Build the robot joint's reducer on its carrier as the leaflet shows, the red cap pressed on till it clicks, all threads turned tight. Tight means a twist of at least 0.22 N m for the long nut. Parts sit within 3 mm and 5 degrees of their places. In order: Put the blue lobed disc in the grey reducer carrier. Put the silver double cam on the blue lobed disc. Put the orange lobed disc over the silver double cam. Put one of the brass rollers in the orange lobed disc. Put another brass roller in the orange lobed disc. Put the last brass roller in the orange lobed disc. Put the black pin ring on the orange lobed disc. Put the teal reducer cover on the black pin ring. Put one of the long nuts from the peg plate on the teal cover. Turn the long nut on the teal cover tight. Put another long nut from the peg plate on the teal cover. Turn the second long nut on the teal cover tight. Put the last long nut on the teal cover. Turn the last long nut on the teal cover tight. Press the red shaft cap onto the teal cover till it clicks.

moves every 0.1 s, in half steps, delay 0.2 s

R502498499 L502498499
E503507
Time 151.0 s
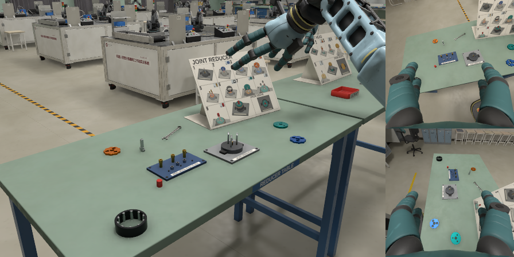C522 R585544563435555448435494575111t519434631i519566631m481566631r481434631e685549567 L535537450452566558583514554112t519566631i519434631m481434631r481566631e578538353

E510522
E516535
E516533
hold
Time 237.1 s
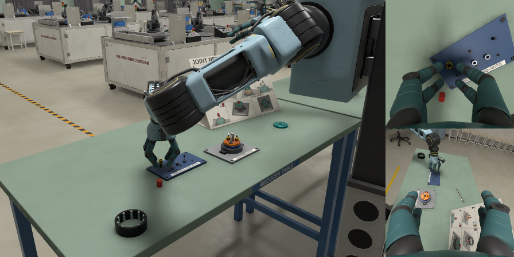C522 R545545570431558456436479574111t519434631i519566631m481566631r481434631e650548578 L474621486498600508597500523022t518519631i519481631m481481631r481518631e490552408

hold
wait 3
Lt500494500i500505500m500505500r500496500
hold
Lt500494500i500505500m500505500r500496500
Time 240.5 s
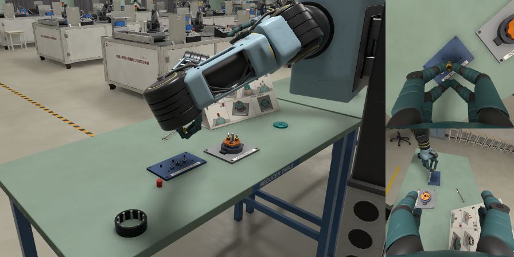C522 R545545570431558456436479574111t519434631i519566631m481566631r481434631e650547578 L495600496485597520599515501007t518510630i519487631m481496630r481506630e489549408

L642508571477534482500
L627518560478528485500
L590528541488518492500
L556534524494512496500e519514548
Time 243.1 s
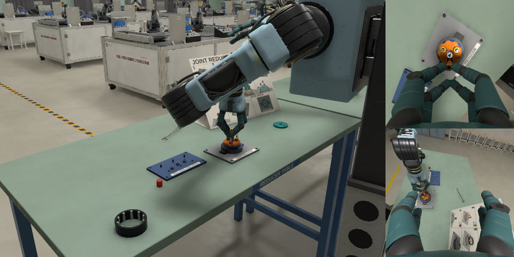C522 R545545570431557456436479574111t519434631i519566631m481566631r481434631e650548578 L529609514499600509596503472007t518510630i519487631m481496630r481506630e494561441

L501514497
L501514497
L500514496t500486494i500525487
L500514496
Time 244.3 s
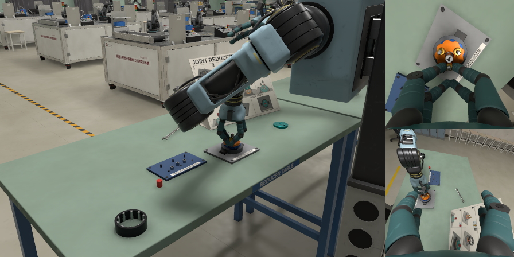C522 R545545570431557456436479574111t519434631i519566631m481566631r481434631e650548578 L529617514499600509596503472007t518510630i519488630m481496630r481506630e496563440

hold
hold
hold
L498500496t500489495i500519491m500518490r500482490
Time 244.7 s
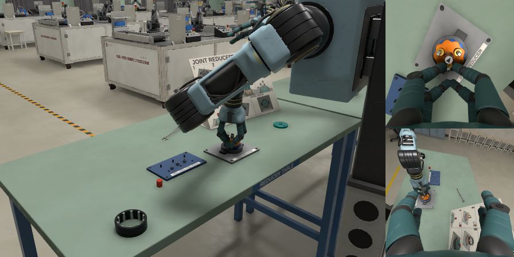C522 R545545570431557456436479574111t519434631i519566631m481566631r481434631e650548578 L529618514499600509596503472007t518510630i519488630m481496630r481506630e496564440

Lt500496498i500507497m500506497r500494497
Lt500501500i500499500m500499500r500501500
L501500497t500503500i500497500m500497500r500503500
Lt500505500i500495500m500495500r500505500
hold
Li500498500
Li500502500r500501500
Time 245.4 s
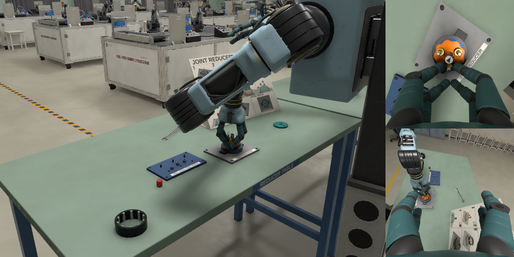C522 R545545570431557456436479574111t519434631i519566631m481566631r481434631e650548578 L529618514499600509596503472013t518513630i519484631m481493631r481510631e496564440

Lt500502501
hold
hold
hold
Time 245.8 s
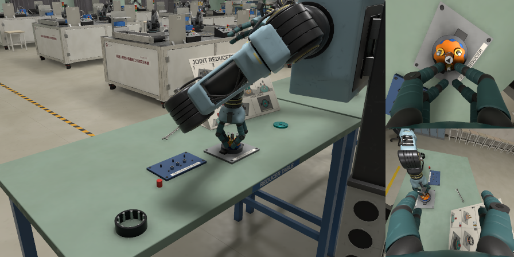C522 R545545570431557456436479574111t519434631i519566631m481566631r481434631e650548578 L529618514499600509596503472016t518516630i519484631m481490631r481512631e496564440

L501472497t500513500i500490500m500485500r500513500
L497444493500498500500t500529500i500477501m500472501r500526501
L480422469500490500500t500534499i500468500m500464500r500534500
L458420440501480502500t500520500r500526500
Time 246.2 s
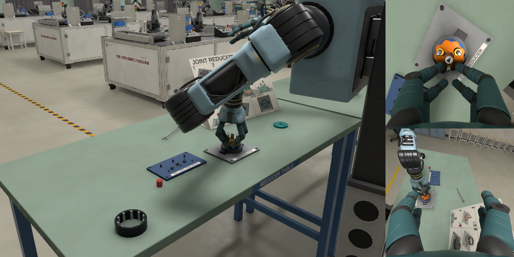C522 R545545570431557456436479574111t519434631i519566631m481566631r481434631e650548578 L529617514500600509596503472021t518519631i519483631m481487631r481515631e496564440

L434440404502466504500e465466400
L417464379502456504500e470460367
L408486363502446506500e483452341
L404496359502440506500
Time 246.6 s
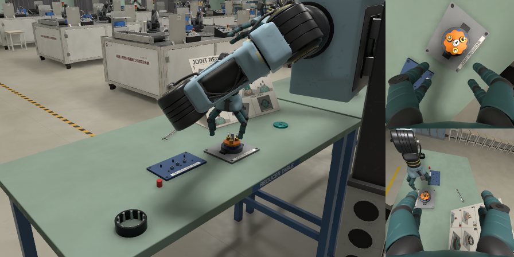C522 R545545570431557456436479574111t519434631i519566631m481566631r481434631e650548578 L524605506498599510598504481080t518550631i519453631m481454631r481547631e492560432

L403500357503436507500
L403500357503432507500
L403500357506430508500
L403498357508428508500
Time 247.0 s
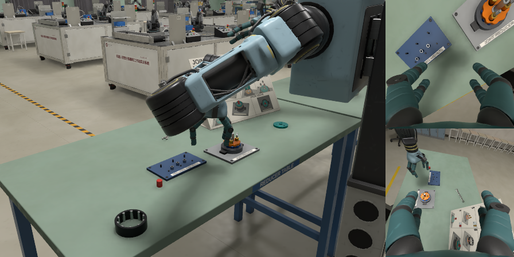C522 R545545570431557456436479574111t519434631i519566631m481566631r481434631e650548578 L508603484492599511599506514082t518550631i519451631m481452631r481549631e491551405

L404498359509428507500
L405498358511430506500
L404498361512432508500
L404498361514434507500e575386448
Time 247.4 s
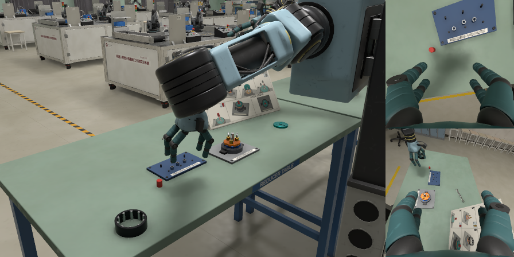C522 R545545570431557456436479574111t519434631i519566631m481566631r481434631e650548578 L494603463485598511587508548082t518550631i519451631m481452631r481549631e500531380

L404500361514438507500
L405506362514444507500
L415524376511452506500
L430542395511462504500
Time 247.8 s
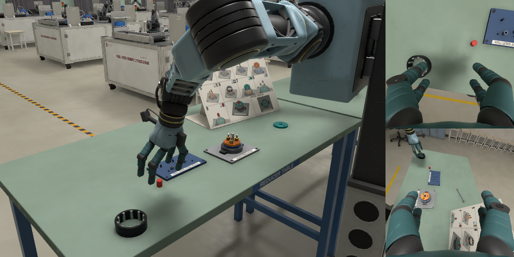C522 R545545570431557456436479574111t519434631i519566631m481566631r481434631e650548578 L475603437477597511558505581082t518550631i519451631m481451631r481549631e512511370

L454552430508474503500
L477550462503484503500
L494534485501490502500
hold
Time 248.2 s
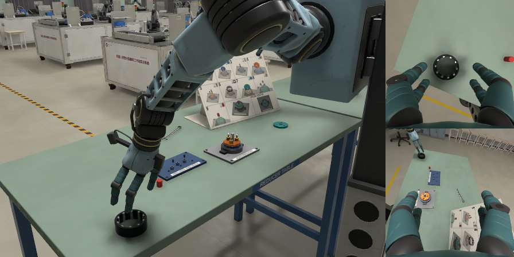C522 R545545570431558456436479574111t519434631i519566631m481566631r481434631e650547578 L463609419472595511537500593082t518550631i519451631m481451631r481549631e516507369

hold
hold
L502500499
hold
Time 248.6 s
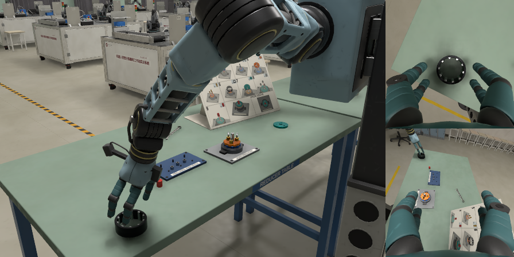C522 R545545570431558456436479574111t519434631i519566631m481566631r481434631e650547578 L462613417471595510533500595082t518550631i519451631m481451631r481549631e514509369

hold
L502514504
L501530506
L501548508
L501558508
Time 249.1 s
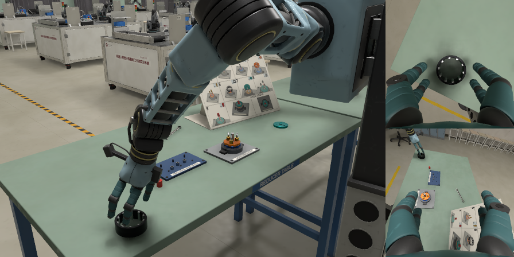C522 R545545570431558456436479574111t519434631i519566631m481566631r481434631e650547578 L462615417471595510533500595082t518550631i519451631m481451631r481549631e514509369

L502554504
L503542501
hold
L504510498
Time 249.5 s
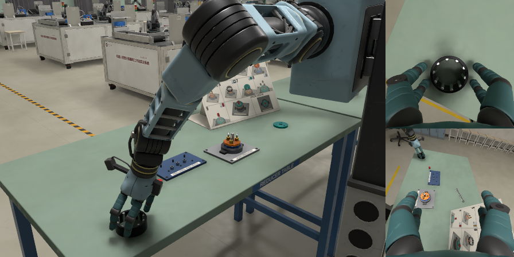C522 R545545570431558456436479574111t519434631i519566631m481566631r481434631e650547578 L461624419471595510533500595082t518550631i519451631m481451631r481549631e510515371

hold
hold
hold
hold
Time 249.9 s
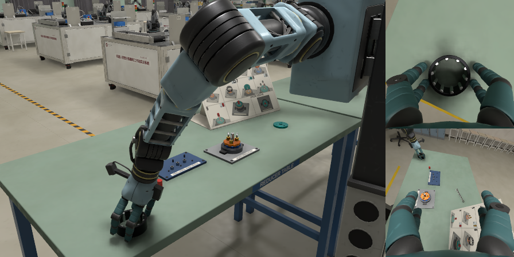C522 R545545570431558456436479574111t519434631i519566631m481566631r481434631e650547578 L462626419471595510533500595082t518550631i519451631m481451631r481549631e509517371

hold
L501498502
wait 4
Lt500494500i500506500m500506500r500496500
L502498499
Lt500495500i500506500m500506500r500496500
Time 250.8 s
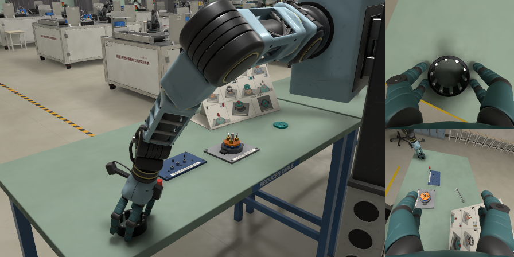C522 R545545570431558456436479574111t519434631i519566631m481566631r481434631e650547578 L461626419471595510533500595082t518550631i519451631m481451631r481549631e509517371

Lt500495500i500506500m500506500r500496500
Lt500495500i500506500m500506500r500496500
Lt500495500i500505500r500495500
Lt500499500i500501500m500500501r500495500
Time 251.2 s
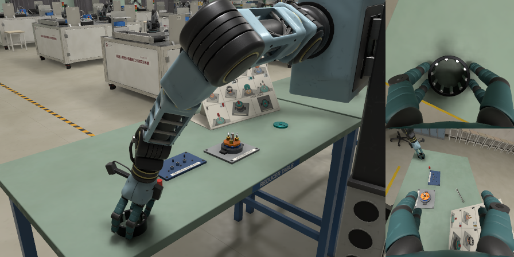C522 R545545570431558456436479574111t519434631i519566631m481566631r481434631e650547578 L461626419471595510533500595069t518543631i519458631m481457631r481545631e509517371

Lr500495500
Lt500491499i500513499m500514499r500489499
Lt500483498i500527496m500528495r500476497
Lt500476496i500537491m500538490r500466492
hold
